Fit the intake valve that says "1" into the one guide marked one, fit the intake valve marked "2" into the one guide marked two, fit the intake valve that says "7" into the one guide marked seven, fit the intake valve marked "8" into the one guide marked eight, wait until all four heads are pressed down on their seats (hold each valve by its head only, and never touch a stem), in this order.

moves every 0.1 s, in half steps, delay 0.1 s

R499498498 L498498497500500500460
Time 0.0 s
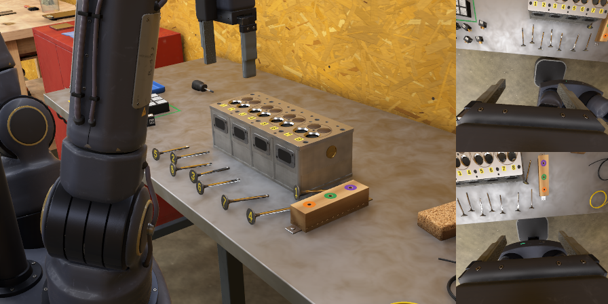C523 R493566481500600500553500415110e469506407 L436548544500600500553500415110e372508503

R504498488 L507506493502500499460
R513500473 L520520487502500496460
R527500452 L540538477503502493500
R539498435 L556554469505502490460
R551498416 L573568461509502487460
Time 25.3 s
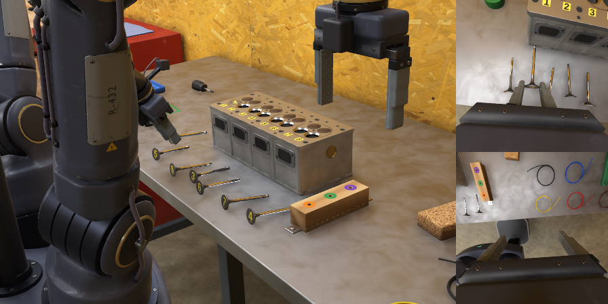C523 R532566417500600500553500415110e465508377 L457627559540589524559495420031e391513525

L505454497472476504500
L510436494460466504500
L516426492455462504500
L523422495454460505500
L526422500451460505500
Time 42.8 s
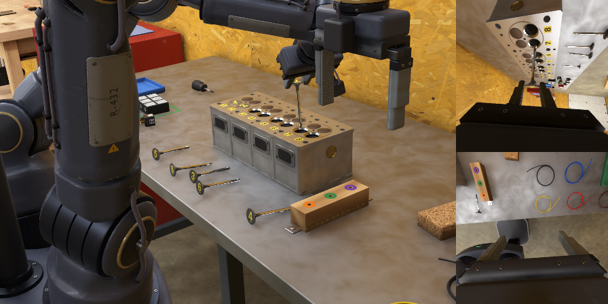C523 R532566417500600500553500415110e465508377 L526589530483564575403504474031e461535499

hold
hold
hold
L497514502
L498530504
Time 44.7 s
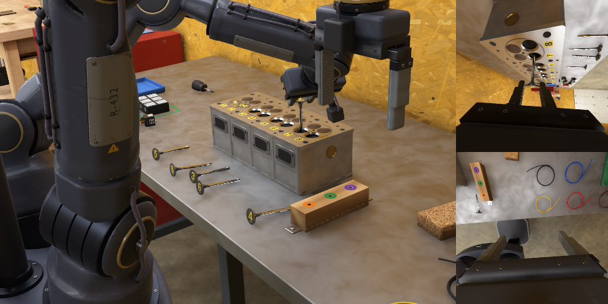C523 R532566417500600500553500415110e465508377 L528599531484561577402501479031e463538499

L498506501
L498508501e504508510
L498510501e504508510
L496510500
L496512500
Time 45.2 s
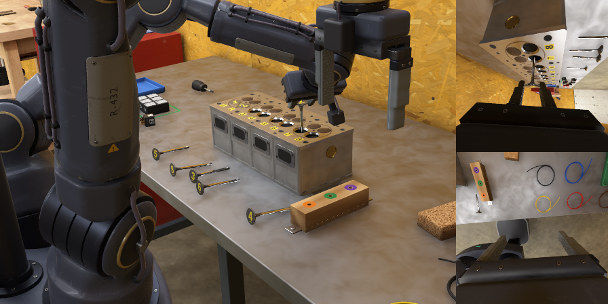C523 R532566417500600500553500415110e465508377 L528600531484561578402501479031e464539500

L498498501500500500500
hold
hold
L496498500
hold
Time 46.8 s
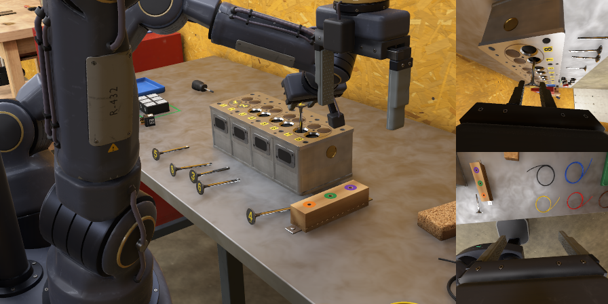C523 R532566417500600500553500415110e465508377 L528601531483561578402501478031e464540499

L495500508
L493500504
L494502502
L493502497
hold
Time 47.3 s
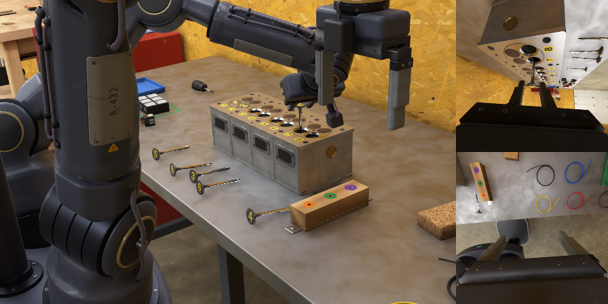C523 R532566417500600500553500415110e465508377 L527602532484561577402502479031e464539500

L496502498
L499502498
hold
hold
hold
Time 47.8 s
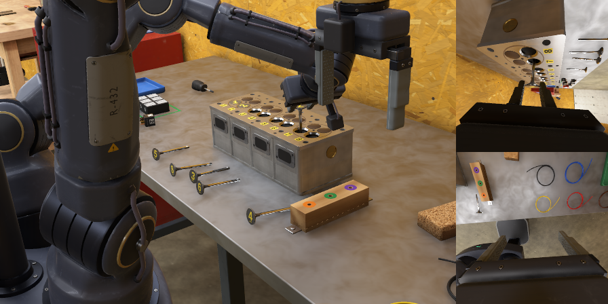C523 R532566417500600500553500415110e465508377 L527602531484561578402502478031e464540500

L497512499
L497524499
L497534502
L497536502
L496534500
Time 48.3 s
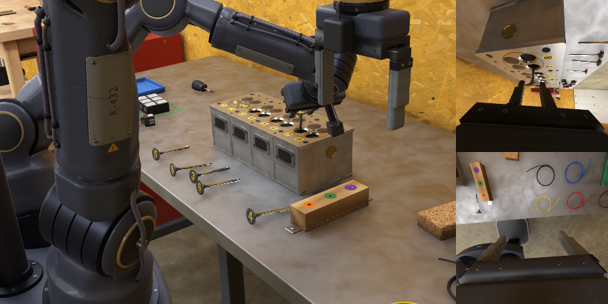C523 R532566417500600500553500415110e465508377 L527606531484561578402501479031e465541500

L496526500499500498515
L496512500499500498507
hold
L496502500
hold
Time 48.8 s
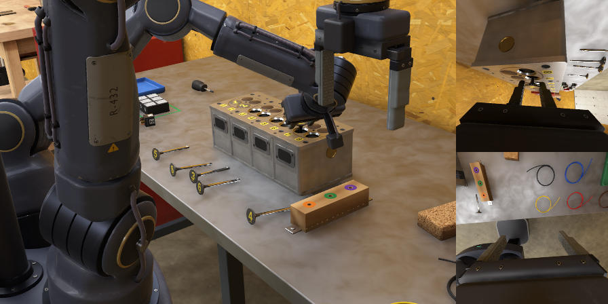C523 R532566417500600500553500415110e465508377 L527612531484561578402502479036e467543500

hold
L498496501
L498486501
L497476499
L497474499
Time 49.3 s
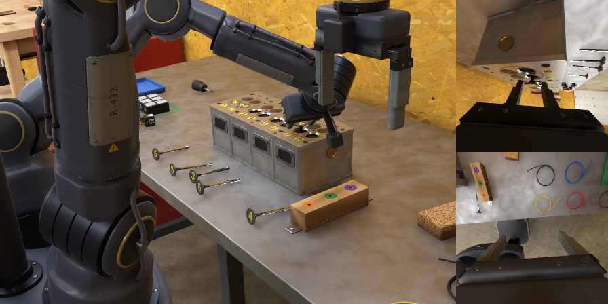C523 R532566417500600500553500415110e465508377 L527610531484561578402502479038e466543500

L497480499
L497488502
hold
hold
L498500501500500500469
hold
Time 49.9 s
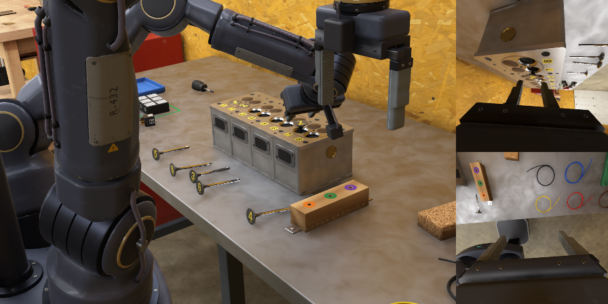C523 R532566417500600500553500415110e465508377 L527607531484561578402502479038e465541500

hold
hold
hold
hold
hold
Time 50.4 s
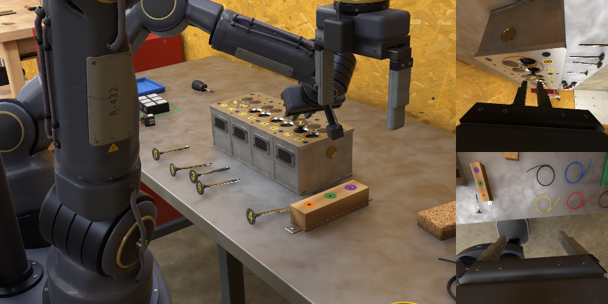C523 R532566417500600500553500415110e465508377 L527607531484561578402502479012e465541500

hold
L496500500
L496510500
L497520499
L498526501
L498526501
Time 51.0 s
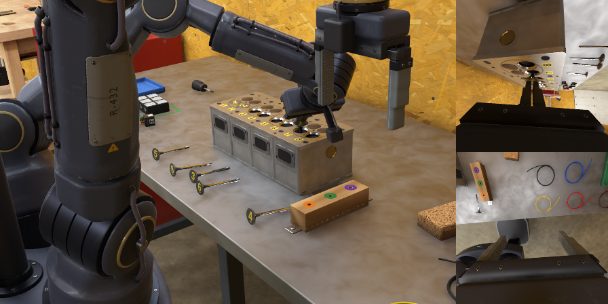C523 R532566417500600500553500415110e465508377 L527609531484561578402502479003e466542500

L497522502
L496520500
hold
L497510499
hold
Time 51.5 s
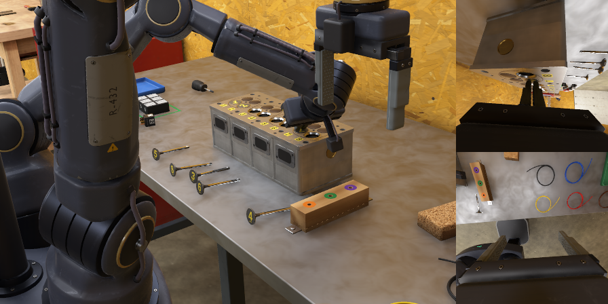C523 R532566417500600500553500415110e465508377 L527613531484560578402502479003e467544500

hold
L489500502
L481492503496498498539
L471480506494490490500
L461470506491482482500
L448472507485472472500
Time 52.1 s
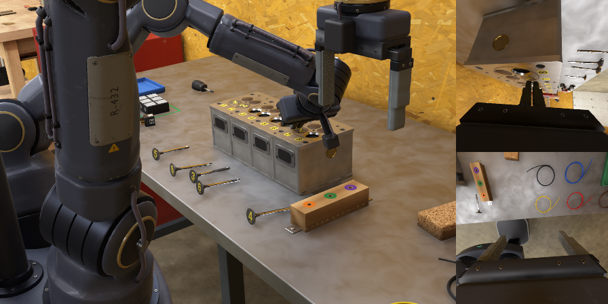C523 R533566417499600500553500415110e465508377 L524611532484562576403504476003e464540501

L439478508481462462500
L431488510480456456500
L427500508478458457500
L422510511479458459500
L418516512478456457500e411456547
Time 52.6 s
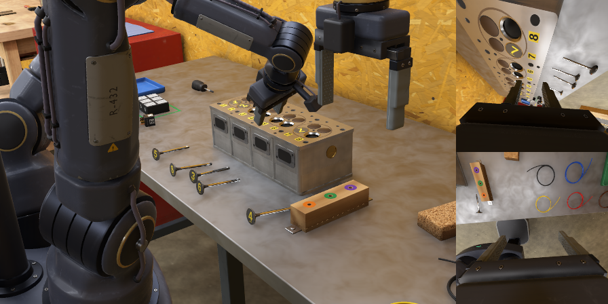C523 R532566417499600500553500415110e465508377 L509607534485579560421527445042e448526511

L415524511478456457500
L413528512478458457500
L411532513478456457500
L416534513478458457500
L419536513478458457500
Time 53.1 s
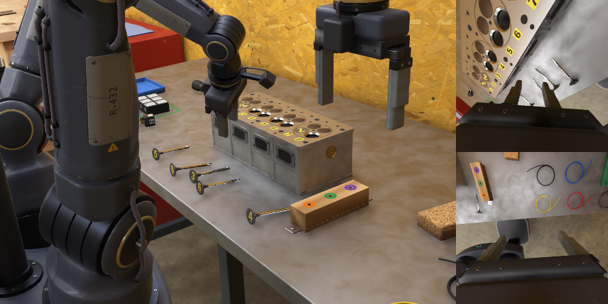C523 R532566417499600500553500415110e465508377 L487614537500592540462537415042e424515520

L423534513481458458500
L428532513481458458500
L432532512480458456500
L439530512478458457500
L445526511479458459500
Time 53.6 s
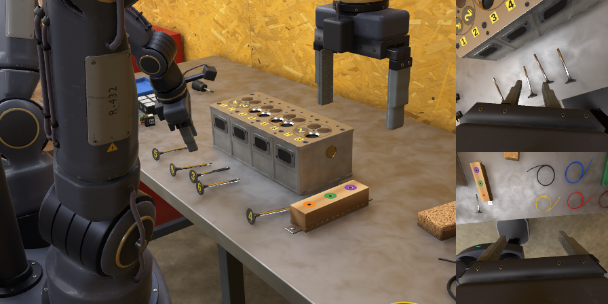C523 R532566417499600500553500415110e465508377 L468623541524593527510525404042e402510520

L463518505485470469500
L479510501490482480500
L487506501494488487500
L485506502495488489500e490502506
L486506500495488489500e484506515
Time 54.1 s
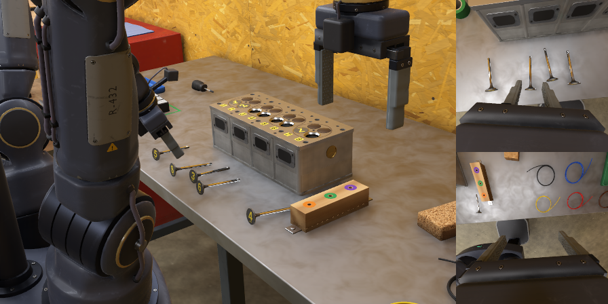C523 R532566417500600500553500415110e466508377 L459628543540589523538507408042e396509518

L489504502495490489500
L494502502495492492500
L496500500
hold
L499498498502500499500
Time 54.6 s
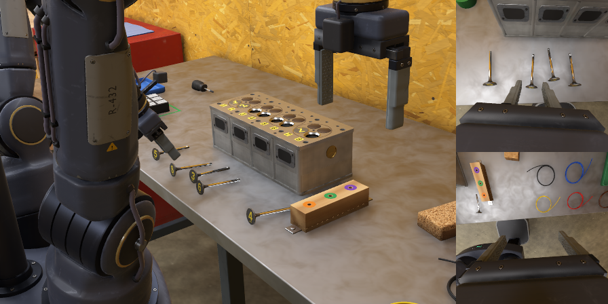C523 R532566418500600500553500415110e466508377 L457629543545586522545500411042e392511521

hold
hold
hold
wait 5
L499512498
L499526498498498501500
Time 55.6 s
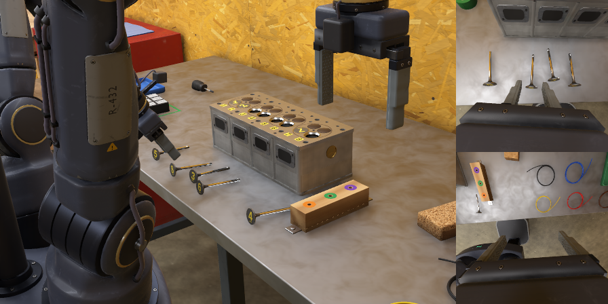C523 R532566417500600500553500415110e465508377 L457629543545586523545500411042e392511522

L497538499
L497540499501498502500
L499536498
L501528497500500500500
L499518498
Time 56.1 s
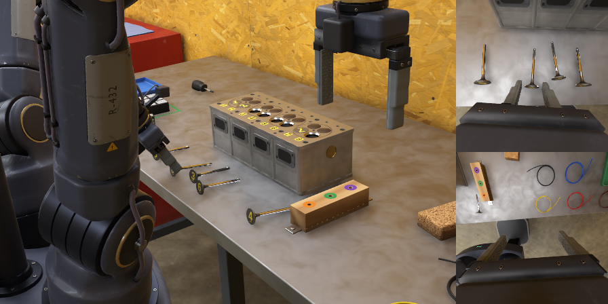C523 R532566418500600500553500415110e465508377 L457638543544587523546500411042e396518534

L497510499
hold
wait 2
L499498498500500500460
L499498498500500500460
L497500499500500500460
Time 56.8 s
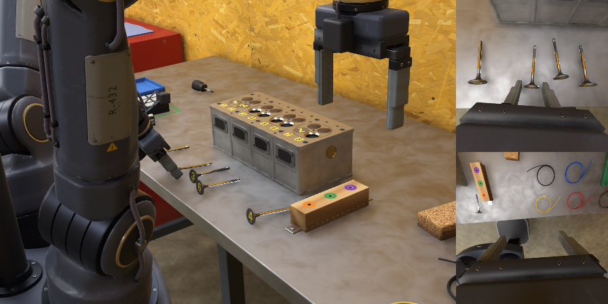C523 R532566417500600500553500415110e465508377 L457641543544587523546500411042e396520537

L497500499500500500463
hold
hold
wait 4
L502490496
L507480493
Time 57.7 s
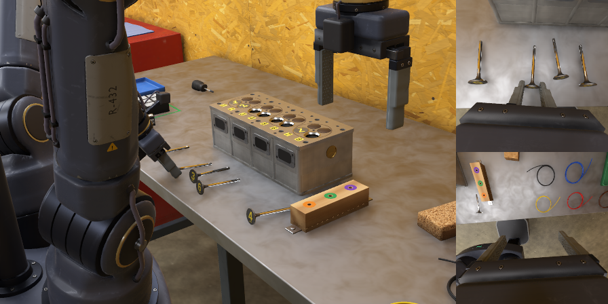C523 R532566418500600500553500415110e466508377 L457641543544587523546500411031e396520537

L514466489
L518456487502502503500
L518458487504508507500
L517464489506512510500
L515468490506512510500
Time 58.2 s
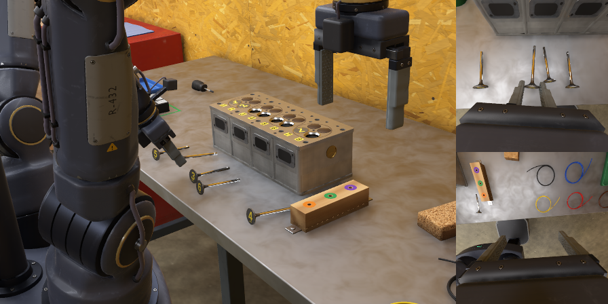C523 R532566417500600500553500415110e465508377 L461632540542588523543503410031e398513526

L517468489507514512500e503482463
L519462486511518517500e496488474
L524456482511524521500
L527452479513530525500
L536444478516536530500
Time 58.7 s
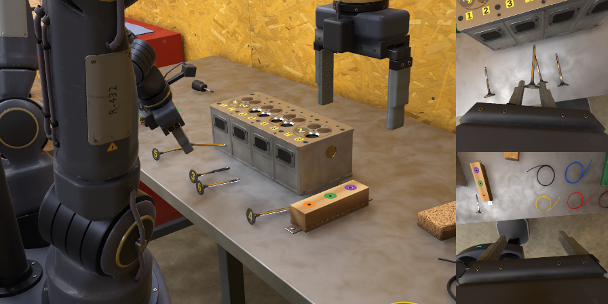C523 R532566417500600500553500415110e466508377 L467622537533591525526517405031e398509518

L545434474521540537500
L553430471522542538500
L557430471521542537500
L561432473521542537500
L565436476522542538500
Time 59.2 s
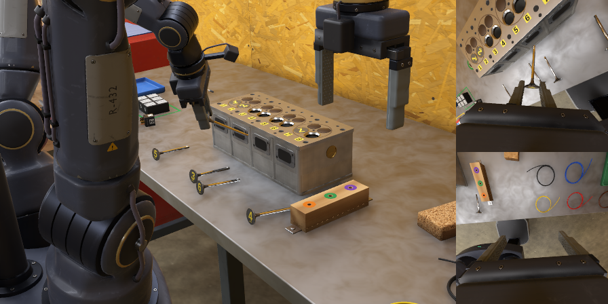C523 R532566417500600500553500415110e465508377 L480605530513593533483535408031e404509517

L569442478522542538500
L574450482522542538500
L578458484523542537500
L578468489522542536500
L580476492522542536500
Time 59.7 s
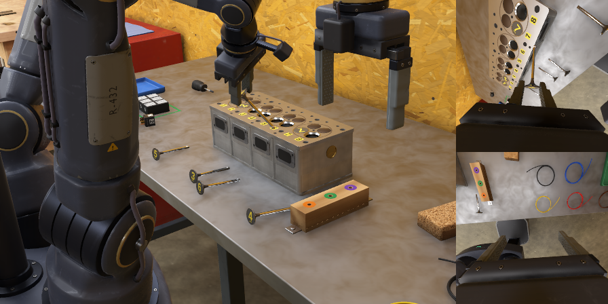C523 R532566417500600500553500415110e465508377 L500592525497587549438537431031e427514514

L581482494523542537500
L579490495523542537500
L576494497521544537500
L568498500521542537500
L562500501522542536500
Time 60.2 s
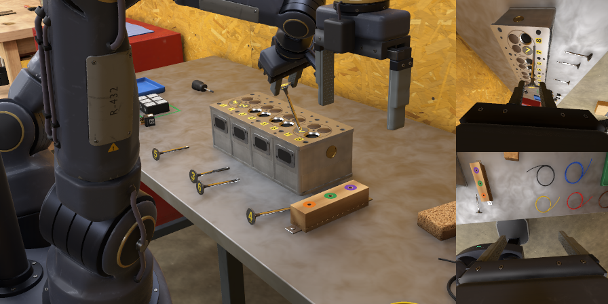C523 R532566417500600500553500415110e465508377 L521589523492574567408520466031e450525505

L553502502520538532500
L542502502516532525500
L525500503512524519500
L513500501506514510500
L503498501502506503500
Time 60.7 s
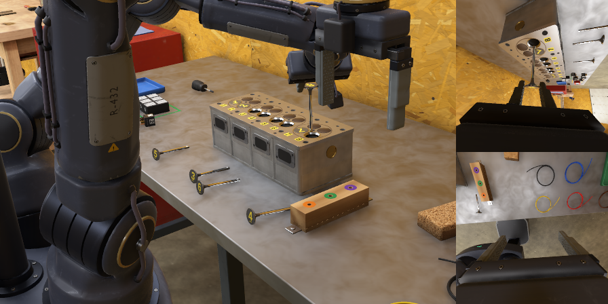C523 R532566417500600500553500415110e465508377 L532589523495561579400499495031e461534497

hold
hold
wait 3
L495500503
hold
L497498502
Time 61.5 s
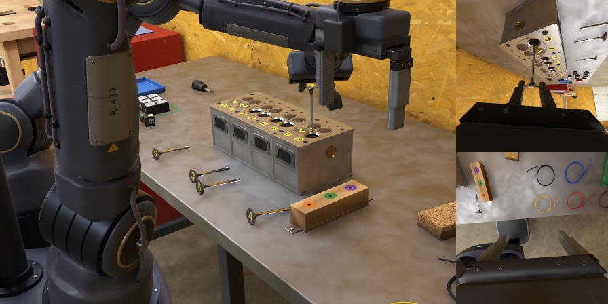C523 R532566417500600500553500415110e465508377 L532589523496561579400498496031e461535497

hold
hold
L496514500
L496530500
L496538500
L497534499
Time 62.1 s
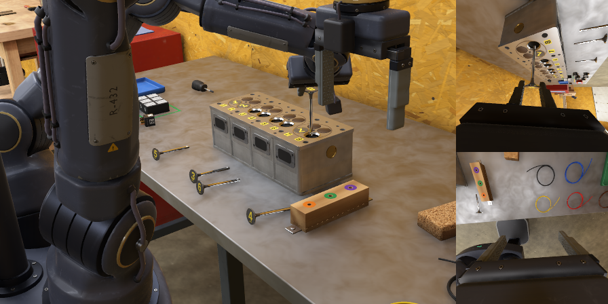C523 R532566417500600500553500415110e465508377 L532593523496561579400498496031e462535497

L497526499
L497518502
L497508502
hold
hold
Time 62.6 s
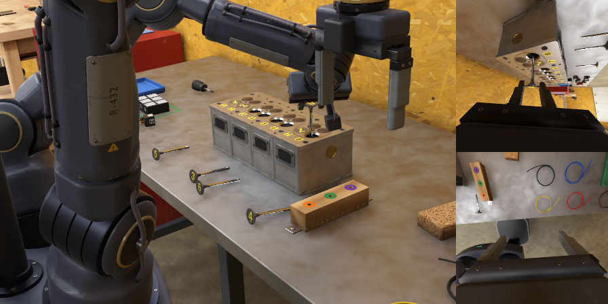C523 R532566417500600500553500415110e465508377 L532599524496561579400498496031e463537497

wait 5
L497500499
L498504501
L500508500
L498508501
L498510501
